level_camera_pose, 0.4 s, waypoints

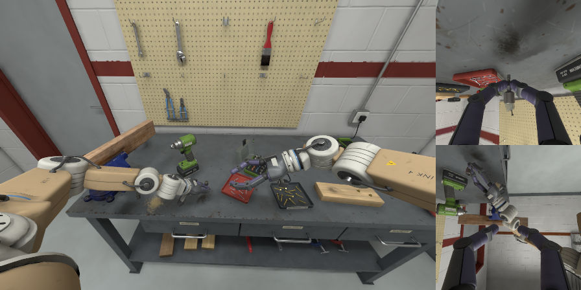R 50 330 324, -88 46 10, -13 -2 -99, 33, tips 0 -25 146, 0 24 146. L -58 558 483, 46 68 58, -77 -3 64, 1, tips 0 10 145, 0 -7 146. Camera 628, 0 55 83, 100 0 0
R513582331412546510487498401033t500500500i500500500 L486639371546568558423497564001t500500500i500500500

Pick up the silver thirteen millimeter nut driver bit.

R513582331412546511487498401033 L489618357549581532455492589000t500490496i500515493
